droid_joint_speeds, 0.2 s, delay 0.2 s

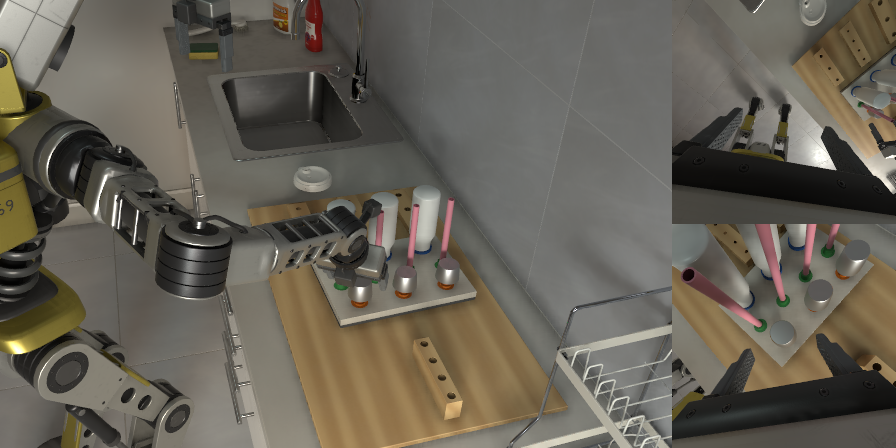R joints 62 111 -81 112 -71 42 -30, 344 -484 118, 48 19 -86, 37 -93 0, 86. L joints 134 0 -102 66 -46 98 -115, 401 -50 396, 0 0 -100, 0 -100 0, 110. Torso joints 383. Base. Camera -454 -1072 949, 63 51 -58, 64 -77 2

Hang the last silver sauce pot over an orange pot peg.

[0.15, 0.48, 0.39, 0.00, 0.41, 0.62, -0.29, 0.00, 0.00, 0.00, 0.00, 0.00, 0.00, 0.00, 0.00, 0.00, -0.001, 0.000, 0.000, 0.00]
